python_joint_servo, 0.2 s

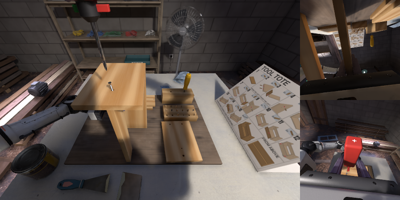R joints 123 26 -74 90 -45 64 -14, 370 101 537, 0 82 -57, 100 0 1, 42. L joints 54 47 -70 78 -15 62 -104, 498 74 176, 0 -100 0, 100 0 -1, 15. Torso joints 313. Base. Head 0 43. Camera 154 0 528, 73 0 -68, 0 -100 0
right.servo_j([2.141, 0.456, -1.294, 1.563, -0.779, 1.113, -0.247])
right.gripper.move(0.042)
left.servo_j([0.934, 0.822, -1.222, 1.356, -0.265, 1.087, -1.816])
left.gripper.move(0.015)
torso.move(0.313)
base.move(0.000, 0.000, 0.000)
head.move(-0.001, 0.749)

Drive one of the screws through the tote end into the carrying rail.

right.servo_j([2.128, 0.466, -1.299, 1.591, -0.790, 1.091, -0.242])
right.gripper.move(0.032)
left.servo_j([0.935, 0.824, -1.223, 1.358, -0.265, 1.087, -1.815])
left.gripper.move(0.000)
head.move(0.002, 0.749)
